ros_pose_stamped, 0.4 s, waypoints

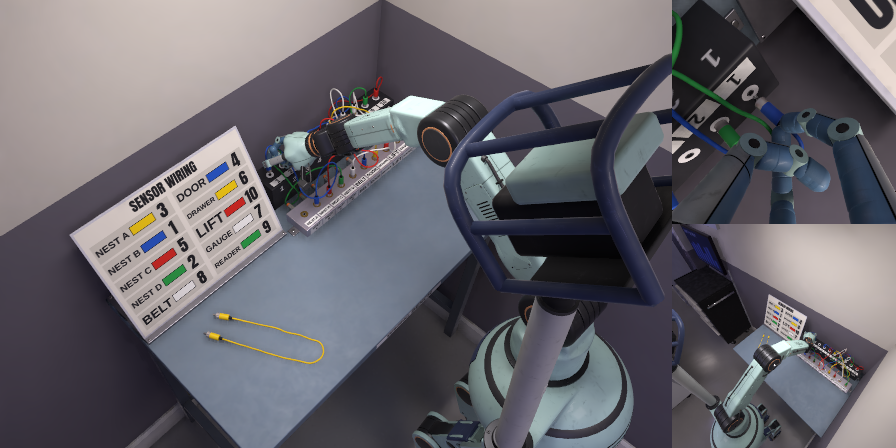R 737 59 139, 71 37 -61, 53 30 80, 12, tips 0 28 100, 7 1 141, -7 1 142. Base. Camera -89 673 1240, 41 -43 -80, -72 -70 0
pose: {position: {x: 0.7366, y: 0.0593, z: 0.1390}, orientation: {x: 0.458, y: 0.770, z: 0.377, w: 0.234}}
gripper: {position: 0.0120}
thumb: {thumb_x: 0.0000, thumb_y: 0.0280, thumb_z: 0.1004}
index: {index_x: 0.0070, index_y: 0.0009, index_z: 0.1414}
middle: {middle_x: -0.0069, middle_y: 0.0008, middle_z: 0.1415}
base: {forward: 0.0000, left: 0.0000, turn_left: 0.000}

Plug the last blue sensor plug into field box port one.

pose: {position: {x: 0.7356, y: 0.0593, z: 0.1379}, orientation: {x: 0.457, y: 0.767, z: 0.384, w: 0.236}}
index: {index_x: -0.0065, index_y: -0.0010, index_z: 0.1333}
middle: {middle_x: 0.0068, middle_y: 0.0000, middle_z: 0.1337}
